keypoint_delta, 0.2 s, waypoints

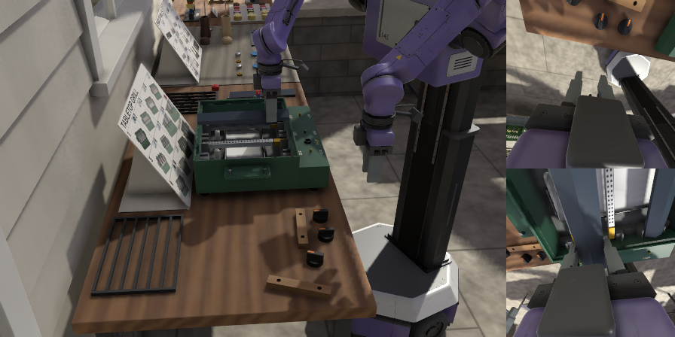R 36 621 1272, 1 100 1, -5 -1 100, 48. L 254 617 952, 0 100 0, -5 0 100, 32. Base. Camera 814, -1 53 84, 100 2 0

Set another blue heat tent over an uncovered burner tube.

R501530451498499508498501488 L500501500499499500499499500 B500500499
